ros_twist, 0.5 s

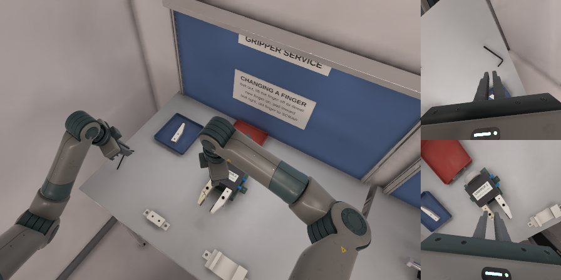R 603 -118 137, 6 4 -100, -91 -40 -7, 19. L 671 228 84, 33 -10 -94, 67 72 16, 11. Base. Camera 214 -200 906, 57 14 -81, 22 -97 -1

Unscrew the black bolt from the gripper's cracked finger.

right_twist: {linear: {x: 0.000, y: 0.000, z: 0.000}, angular: {x: 0.00, y: 0.00, z: 0.00}}
right_gripper: {position: 0.019}
left_twist: {linear: {x: 0.037, y: 0.066, z: -0.057}, angular: {x: -0.05, y: 0.56, z: 1.19}}
left_gripper: {position: 0.016}
cmd_vel: {linear: {x: 0.000, y: 0.000}, angular: {z: 0.000}}
